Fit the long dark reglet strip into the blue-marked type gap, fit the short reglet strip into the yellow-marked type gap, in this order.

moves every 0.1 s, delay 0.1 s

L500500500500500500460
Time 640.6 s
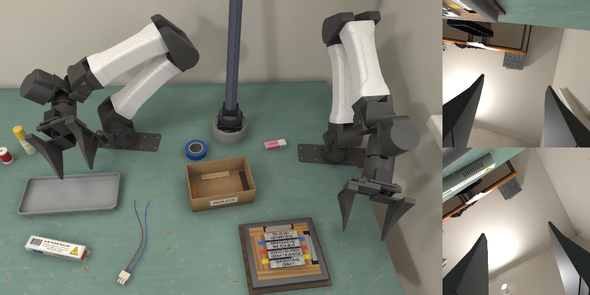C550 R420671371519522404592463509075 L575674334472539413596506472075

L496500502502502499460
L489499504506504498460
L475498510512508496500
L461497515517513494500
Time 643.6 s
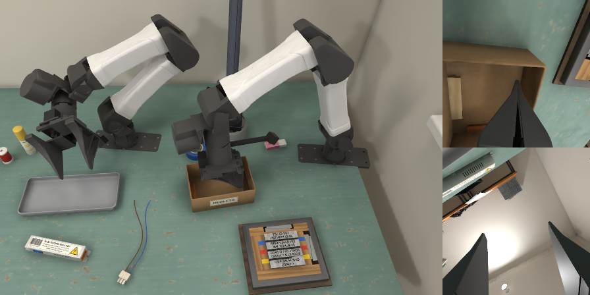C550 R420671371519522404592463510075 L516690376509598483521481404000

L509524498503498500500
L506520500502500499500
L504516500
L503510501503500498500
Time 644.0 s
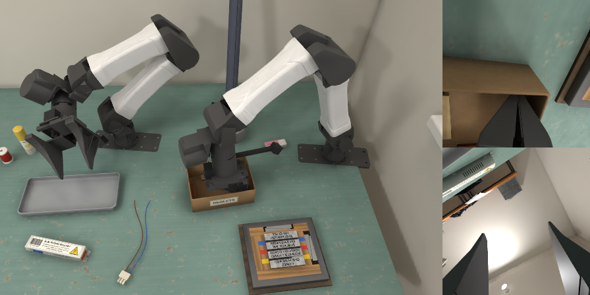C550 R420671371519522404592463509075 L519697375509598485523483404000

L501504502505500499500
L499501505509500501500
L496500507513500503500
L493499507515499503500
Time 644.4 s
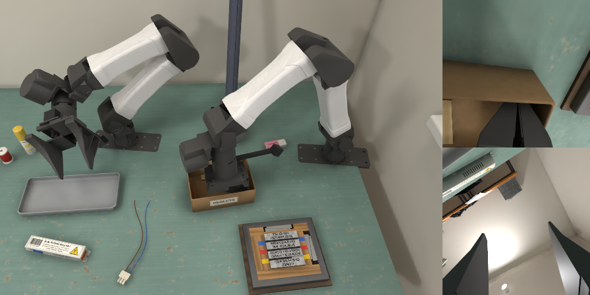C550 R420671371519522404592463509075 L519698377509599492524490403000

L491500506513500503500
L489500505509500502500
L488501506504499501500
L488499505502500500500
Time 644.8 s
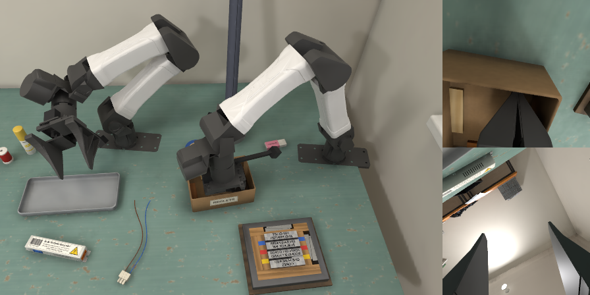C550 R420671371519522404592463509075 L516698379506600506524504403000

L490494504502502500500
L492489504502509501500
L494486504502518502500
L499488505503525502500
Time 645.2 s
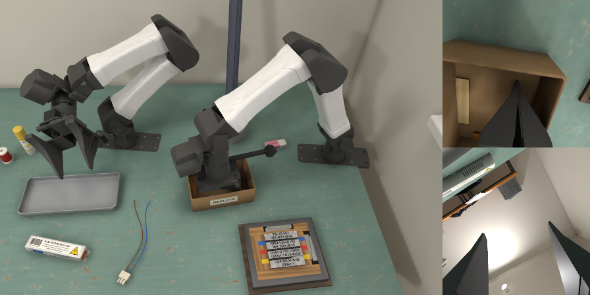C550 R420671371519522404592463509075 L513696380506600507519505402000

L503492507504529501500
L504494507504530502500
L504494506504531502500
L505494506505531501500
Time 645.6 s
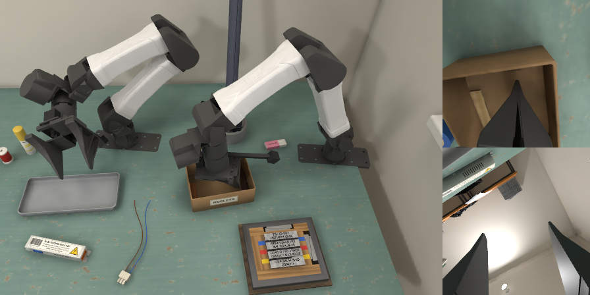C550 R420671371519522404592463509075 L514694381508599508483510402000

L504494506505531501500
L504495506505532501500
L504495506505532501500
L504495505504532501500
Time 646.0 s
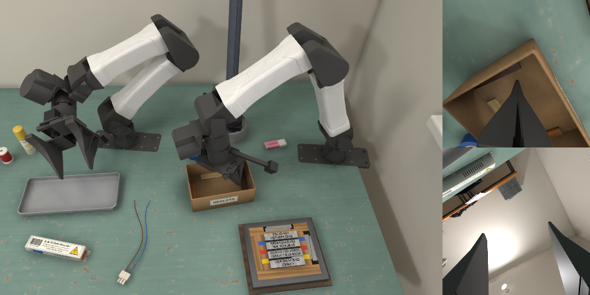C550 R420671371519522404592463509075 L515693382511599510446514417000

L504495504504531501500
L504494504504531501500
L503494504504531501500
L503495504503529501500
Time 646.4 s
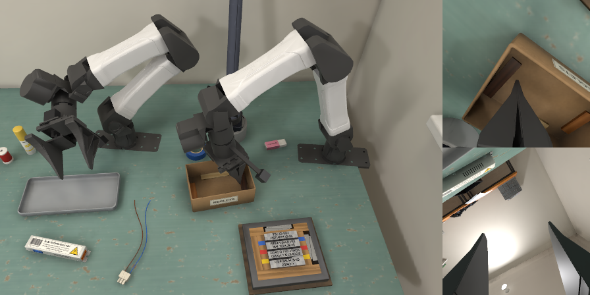C550 R420671371519522404592463509075 L516692383514599510418517445000

L504496503502525500500
L504496502501517500500
L503497501501509500500
L502497500500504500500
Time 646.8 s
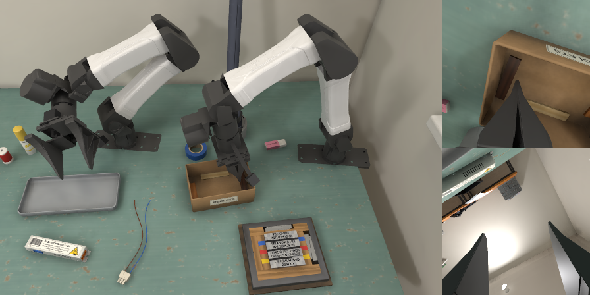C550 R420671371519522404592463509075 L516691384516598509406518470000

hold
L503497501
L506501499502502497500
L511506496505503492500
L517512496507503487500
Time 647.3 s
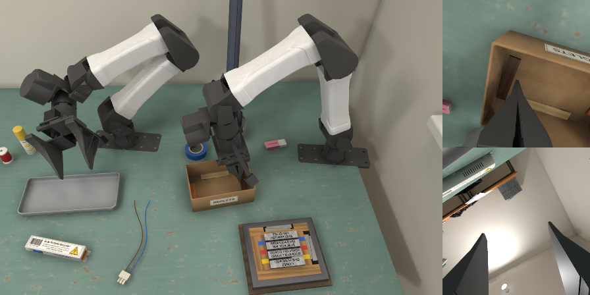C550 R420671371519522404592463509075 L516691383516598510406518471000

L521517497508503486500
L517518498506502490500
L508516498503501496500
L503514500
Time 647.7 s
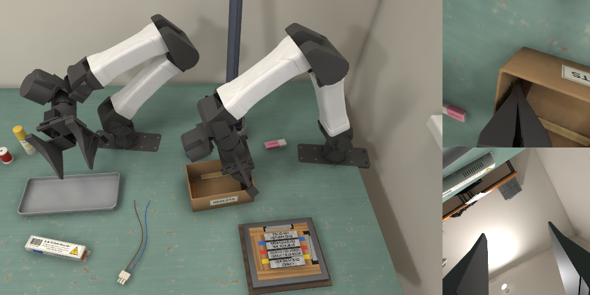C550 R420671371519522404592463509075 L522696382531594516409534477000

L502513500
L503510500501500499500
hold
hold
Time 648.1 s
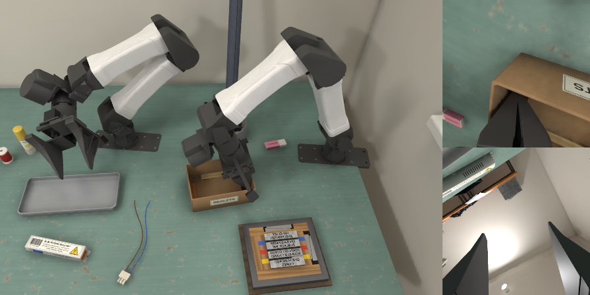C550 R420671371519522404592463509075 L523698382531594516409534477000

L495502499500500504500
L488497497499500508500
L485497496498500511500
L484499496498500512500
L484500496498499512500
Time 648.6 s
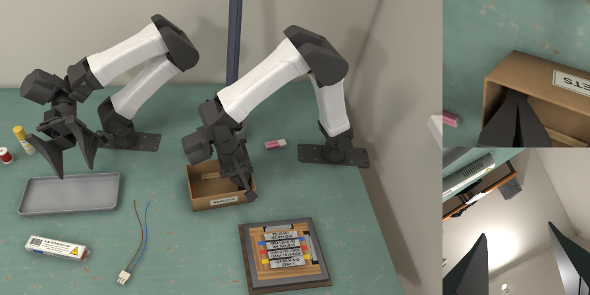C550 R420671371519522404592463509075 L520698381525596515407528476000

L484498496498499511500
L489491497498498509500
L495484499499496505510
L499486501499489501500
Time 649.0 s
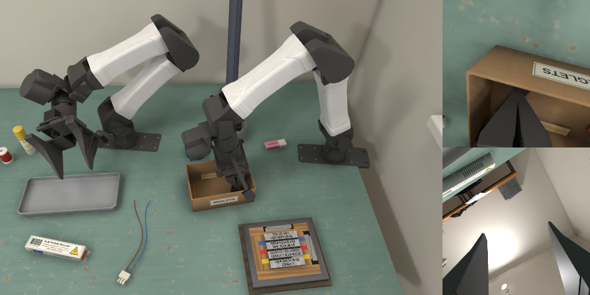C550 R420671371519522404592463509075 L516697380514598512405517475000

L499492501499481499521
L495495500498475500500
L492497500497471501506
L493499500497470500500
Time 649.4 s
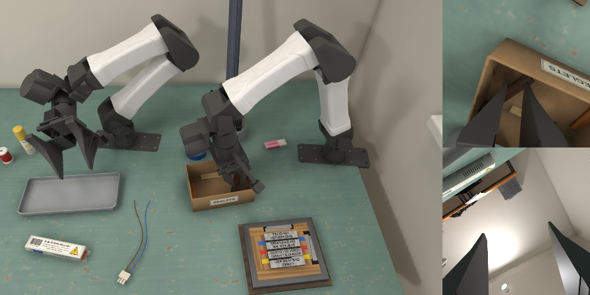C550 R420671371519522404592463509075 L515693381512598513414517453027

L494500499498469500500
L495500498498469499500
L495499498498469500500
L495499498497470500500
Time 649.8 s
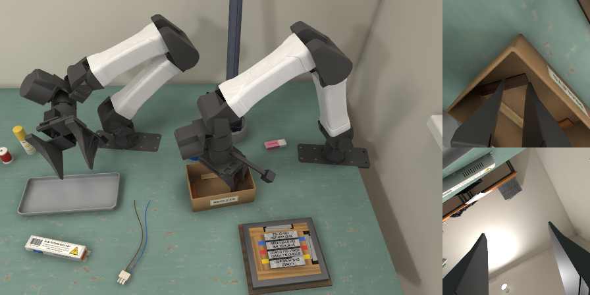C550 R420671371519522404592463509075 L514693381508599513439515423027

L495499498497470500500
L495499497496469499500
L495499497496469499500
L495499496496469499500
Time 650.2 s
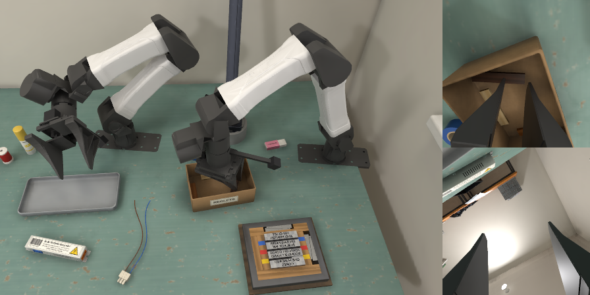C550 R420671371519522404592463509075 L513692381504599511472512405027

L495499496496470500500
L494497496496469500500
L494496496496469500500
L493493496496469501500
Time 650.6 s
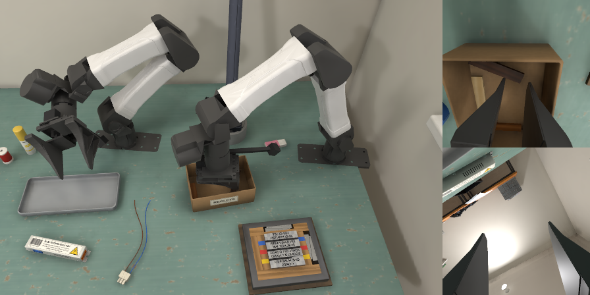C550 R420671371519522404592463509075 L512691381502600508511508401027

L494493496495469502500
L495493496495470502500
L497493496495470501500
L500495498496469500500
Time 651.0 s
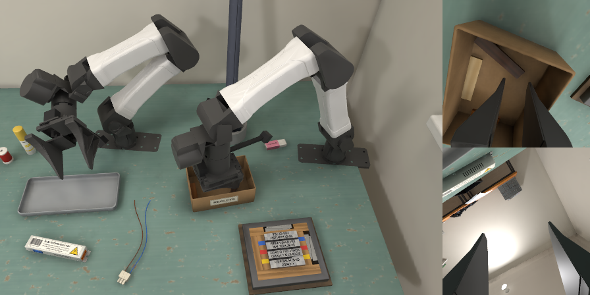C550 R420671371519522404592463509075 L511690381500600504547504412027

L502496499496469499500
L502497499497469499500
L501497498497469499500
L502496498496469499500
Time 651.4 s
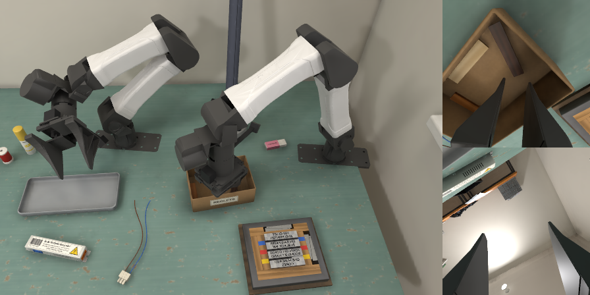C550 R420671371519522404592463509075 L511689381500600501577500436027

L503495499496470498500
L503495500497474498500
L503496500498478498500
L504497500498486499500
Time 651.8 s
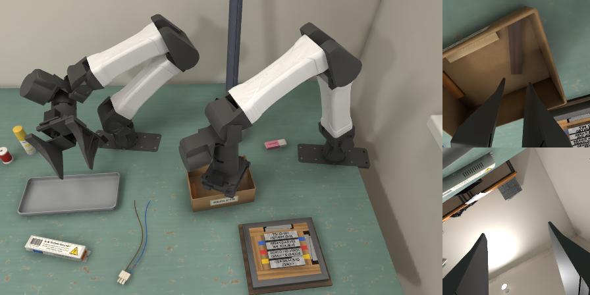C550 R420671371519522404592463509075 L511688381503600498594497467027

hold
hold
hold
L501502499494497501497
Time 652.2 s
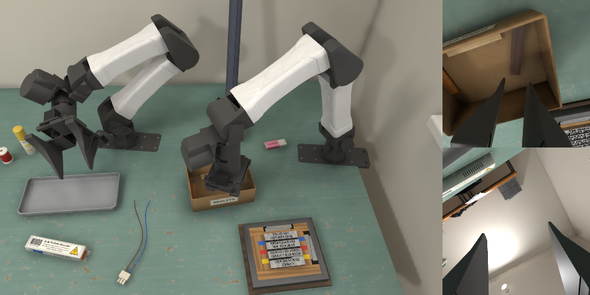C550 R420671371519522404592463509075 L511688381503600497597496475027

L499507500489495503500
L500512500484493504500
L500514501481492504500
L501514501483493504500
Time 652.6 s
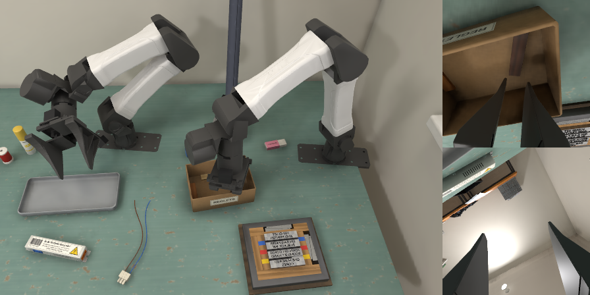C550 R420671371519522404592463509075 L511692381501599484598496481024

L501514501487494503500
L502515500493496500500
L503516501497498498500
L503514501
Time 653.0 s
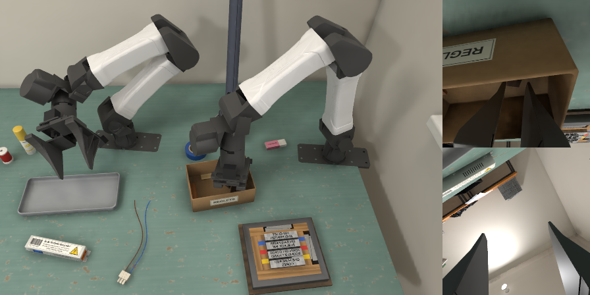C550 R420671371519522404592463509075 L511697381500596471599496488024

L503513502500500498500
hold
hold
L502505501500500499476
L500500500499500500500
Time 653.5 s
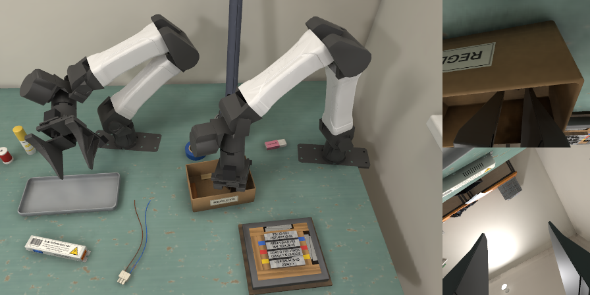C550 R420671371519522404592463509075 L511698381500596470599496488019

L501499500
hold
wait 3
R506496496502497499464 L499494499499500500500
R514492492504492497460 L497488498499500501500
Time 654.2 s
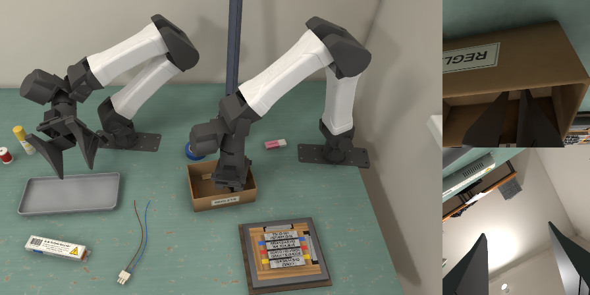C550 R420671371519522404592463509075 L511698381500595470599496488015

R527486484506485496469 L497478496
R538484477508480495500 L496469493498500502500
R548484473511475494500 L495460491498500503500
R553486472514474494500 L494456488497498504500
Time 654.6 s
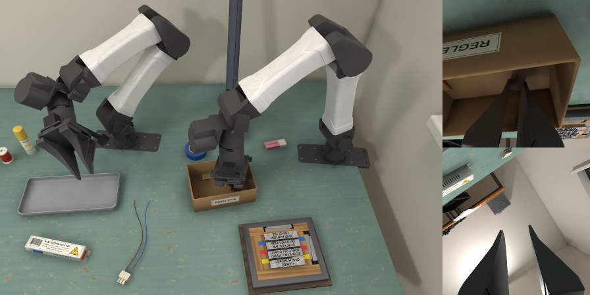C550 R429668366537527411587456523031 L511693380501596470599496489015

R555488472515473496500 L493457480494493508500
R557491472515472497500 L492462473491487513500
R559493471515472499500 L496472467489482516500
R561494472515473501500 L499480464488479517500
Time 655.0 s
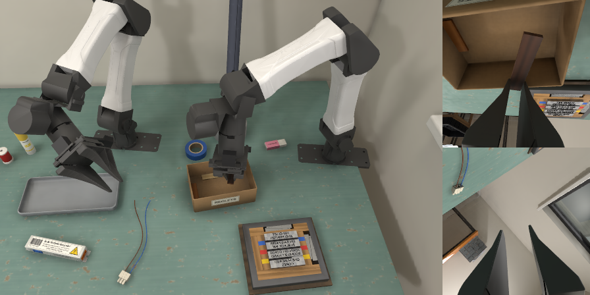C550 R449664356568537436571445543031 L508680375495594465600504496015

R564497474516473503500 L500484462487478518500
R564500478515473504500 L501486462488477518500
R563503482514474505500 L501486462488477519500
R557505486512476506500 L502486462487478520500
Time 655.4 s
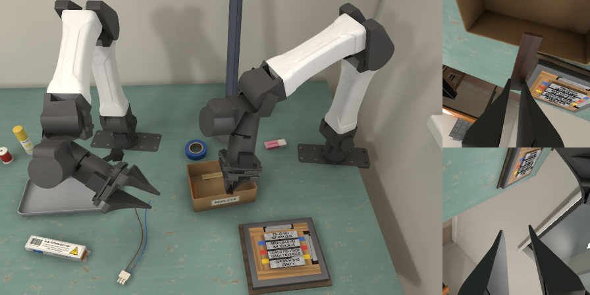C550 R472661346584546472553436555031 L507674362486586450594527520015

R544506491510481506500 L503487463487478520500
R530506494507487505500 L503487463487478521500
R517505498504493504500 L503488463488479521500
L504489466488480520500
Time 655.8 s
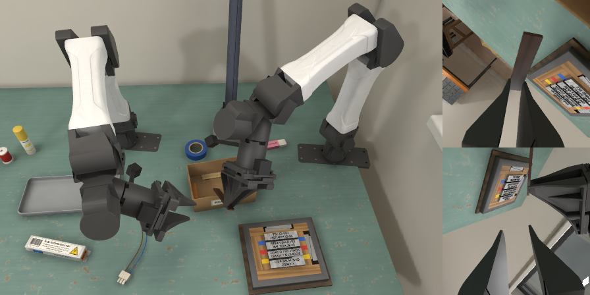C550 R489662342585552500542431559031 L506670349481573434576553538015

L505491473491484516500
L505494481493489511500
L504495488496493507500
L504496494
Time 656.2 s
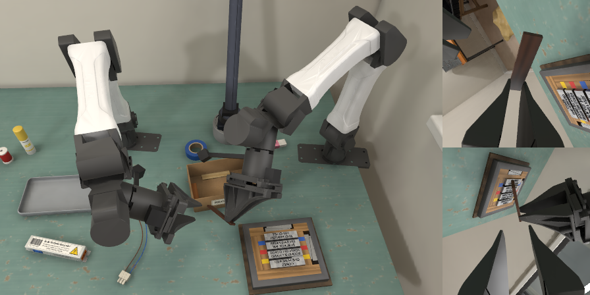C550 R490662342585553503542431559031 L507667339481562424555571544015

hold
hold
R503502500499500501497
R505502502498501501494
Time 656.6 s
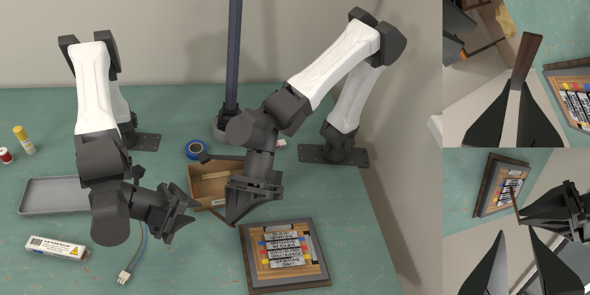C550 R491662342585553503542431559031 L507667338481561423553572544015

R510506505497501502500
R513510509498501504500
R515510509498501504500
R513509507498501503496
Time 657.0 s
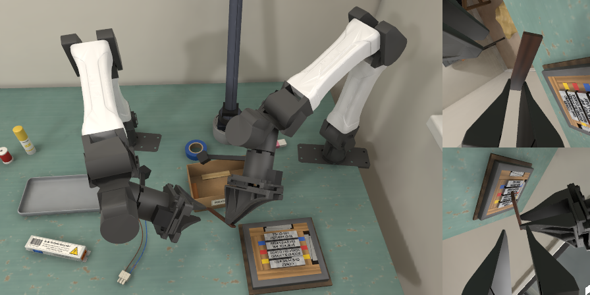C550 R494665343583555502544432559025 L507667338481561423553572544015

R511507506
R509506506
R506504505
R504502503
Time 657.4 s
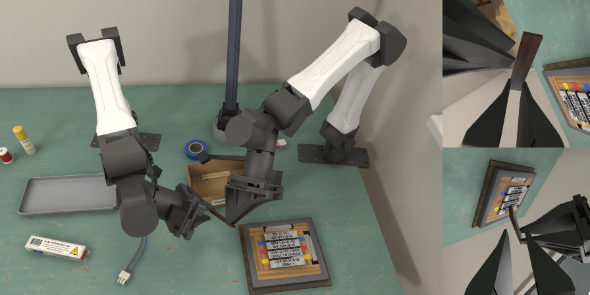C550 R498668345582557501546434559021 L507667338481561423553572544015

R503500502
hold
hold
hold
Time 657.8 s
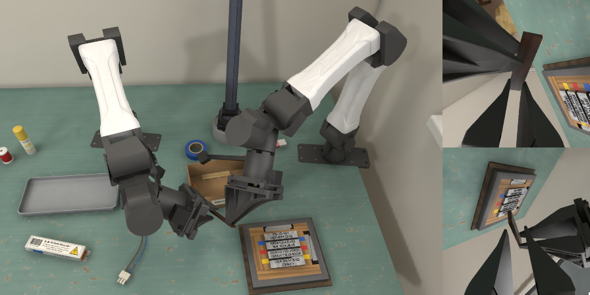C550 R499669345582557501546434559021 L507667338481561423553572544015

R500499501499500501480
hold
R501499502
hold
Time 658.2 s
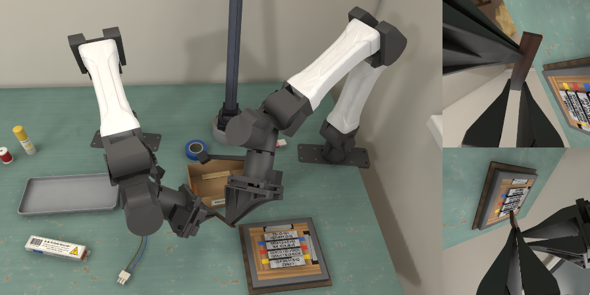C550 R499669345582558500546434559003 L507667338481561423553572544015

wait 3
L502498498498498501504
L502498498498499500515
L504499499499498499500
L504499503500499499500
L504491506
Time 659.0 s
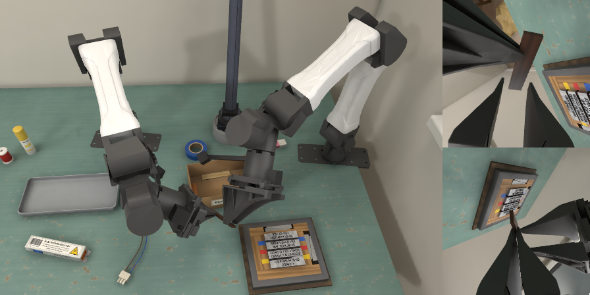C550 R499669345582558500546434559003 L507667338482560423553572544030

L504482509499500500500
R502498502 L509479511499502498500
R504498501499499501500 L518480510501504495500
R508501500496496502500 L533487504504506488500
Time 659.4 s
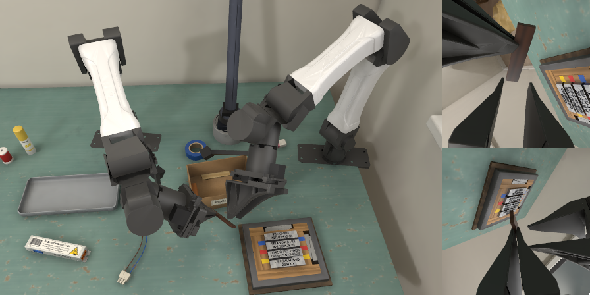C550 R499669345582558500546434559003 L509665341483562423555570544030

R513504497493492504500 L546495498506508483500
R522507494488488506500 L559503492508510480500
R528510494484484508500 L564509492510511480500
R532512496481482509500 L567516494512513482500
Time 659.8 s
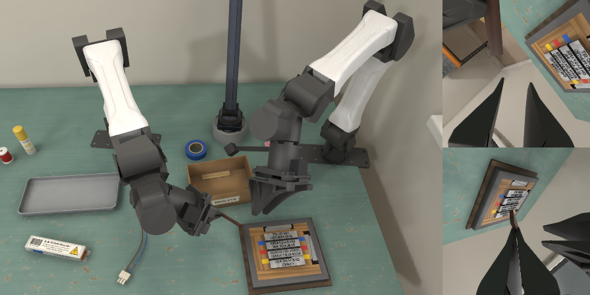C550 R503670344579561502543441568003 L525664340490570429573554543030

R534513496480480509500 L568523497514514483500
R534515496479480509500 L567527498514514486500
R534516496479479509500 L564529500515514488500
R533517498480479509500 L560528499513514491500
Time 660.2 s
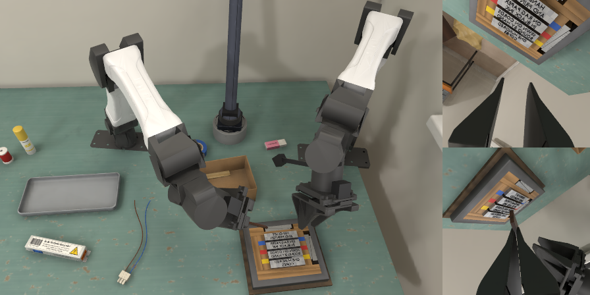C550 R515674343572570504529465589003 L549671336496581442589529536030

R533518499480478508500 L554526500511514494500
R532519500481479508500 L542520501508511496500
R531519501482480507500 L529514500505508498500
R525516501486485506500 L516510501
